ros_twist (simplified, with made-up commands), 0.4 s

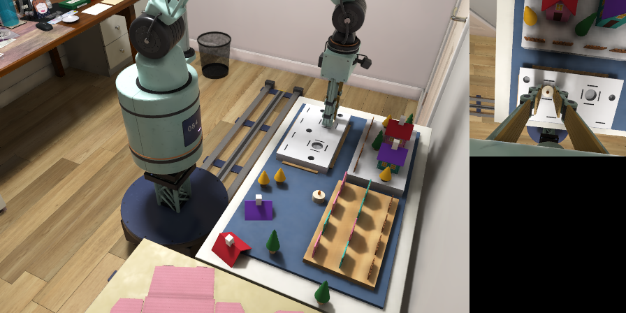R 610 88 868, 0 0 -100, 0 -100 0, 31. Camera 808 -1013 1629, -33 68 -66, 90 44 0

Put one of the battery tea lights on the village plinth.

twist: {linear: {x: 0.001, y: 0.000, z: -0.013}, angular: {x: 0.00, y: 0.00, z: 0.00}}
gripper: {position: 0.028}
